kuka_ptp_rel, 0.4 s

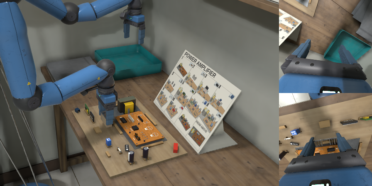R joints -15 -2 102 0 -100 14, 410 -128 76, 0 0 -100, -1 100 0, 69. L joints -3 47 63 0 -110 20, 679 187 277, 0 0 -100, -29 96 0, 94. Torso joints 784. Base. Camera -13 -1243 870, 40 77 -49, 90 -44 4

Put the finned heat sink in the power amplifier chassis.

R: PTP_REL {A1 3.63, A2 14.32, A3 -16.38, A4 -0.03, A5 2.15, A6 -3.64}
R: GRIP(58.0)
L: PTP_REL {A1 -0.03, A2 -0.29, A3 0.75, A4 -0.01, A5 -0.38, A6 0.02}
